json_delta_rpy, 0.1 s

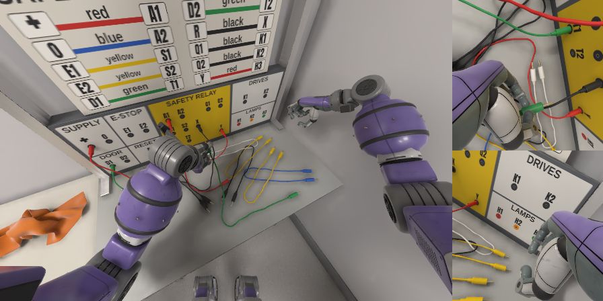R 582 -266 969, -1 25 -97, 81 57 14, 11, tips 17 28 107, 17 66 108, 6 43 74, -10 40 66. L 464 55 948, 75 -57 -35, 11 -41 90, 1, tips 19 -34 107, 18 -56 109, 7 -45 62, -10 -43 55. Base. Head 0 52. Camera 137 0 1361, 62 0 -79, 0 -100 0

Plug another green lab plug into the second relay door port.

{"left": {"position": {"x": 12.0, "y": 17.3, "z": -18.6}, "rotation": {"roll": 0.5, "pitch": 0.9, "yaw": 1.0}, "grip": 0.00}}
